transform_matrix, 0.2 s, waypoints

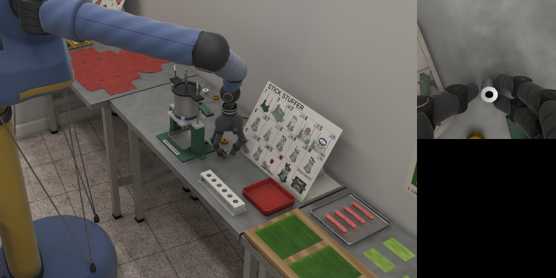R 687 -367 27, 0 0 -100, -98 21 0, 19, tips 0 -21 176, 15 20 178, -15 20 178. Base. Camera -200 -2009 1330, 36 75 -56, 90 -43 1
matrix: -0.205 -0.979 -0.002 0.687 -0.979 0.205 -0.001 -0.367 0.001 0.002 -1.000 0.027; gripper: 0.019; thumb: 0.000 -0.021 0.176; index: 0.015 0.020 0.178; middle: -0.015 0.020 0.178
base: 0.000 0.000 0.000

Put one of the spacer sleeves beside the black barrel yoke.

gripper: 0.012; thumb: 0.000 -0.017 0.176; index: 0.015 0.016 0.178; middle: -0.015 0.016 0.178
